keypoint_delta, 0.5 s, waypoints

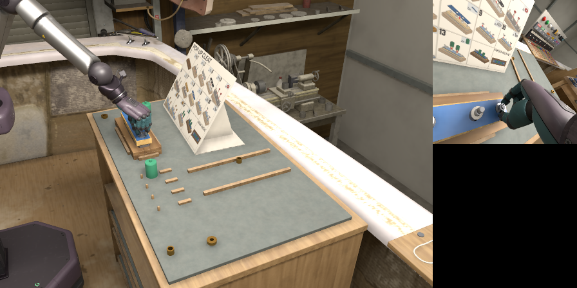R -257 700 1231, 0 100 1, 97 0 -23, 3, tips 13 35 124, 17 61 126, 6 44 65, -10 41 57, -21 41 52. Base. Camera 792, 0 52 85, 100 0 0

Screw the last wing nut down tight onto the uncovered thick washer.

R499499503513500507490499488t505514495i502480493m500501498r500501499l500500499 B500500500
